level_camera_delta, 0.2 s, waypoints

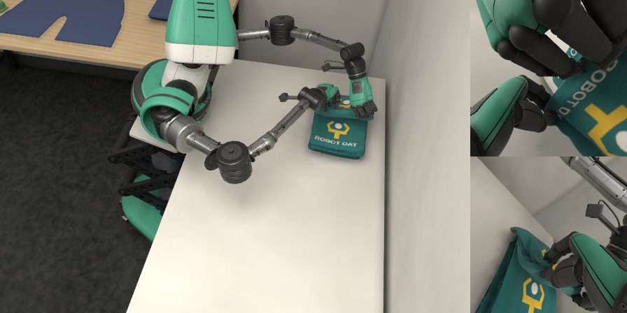R 320 1131 1219, 36 92 16, 29 -28 92, 2, tips 16 37 125, 22 55 125, 9 52 128, -13 47 122, -28 49 109. L 450 1133 1189, 51 86 5, 22 -19 96, 1, tips 16 -39 124, 21 -59 124, 5 -52 128, -13 -49 121, -27 -51 109. Base. Camera 1268, 0 75 66, 100 0 0

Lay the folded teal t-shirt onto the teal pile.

R499504496501500500498t503534483i498486494m496486493r500500500l500500500 L499504496501500500499t503471485i499511496m500514493r500499500l500500500 B500500500
